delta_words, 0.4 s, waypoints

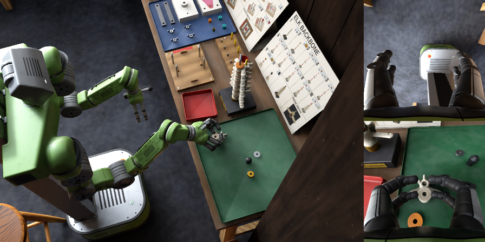R 66 1340 642, 77 60 21, 27 0 -96, 16, tips 18 -18 129, 18 14 128, -18 21 130, -18 -21 130. L -315 1481 877, 0 100 0, 28 0 -96, 126, tips 18 74 147, 18 -74 147, -18 -74 147, -18 74 147. Base. Camera 2196, -6 88 47, 100 7 0

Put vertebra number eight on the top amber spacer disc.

R right 4 up 65 away 5 tipaway 0 close 2t500501500i500499500m500493498r500506498 L right 0 B500500500
